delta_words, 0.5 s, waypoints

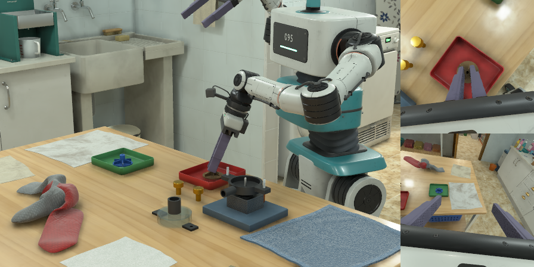R -18 274 2243, -75 54 -38, -50 -10 86, 128. L 32 632 1780, -37 93 0, 0 0 100, 15. Base. Camera 668, 0 29 96, 100 1 0

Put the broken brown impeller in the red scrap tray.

R right 0 L left 1 down 4 tipaway 0 open 21 B500500500
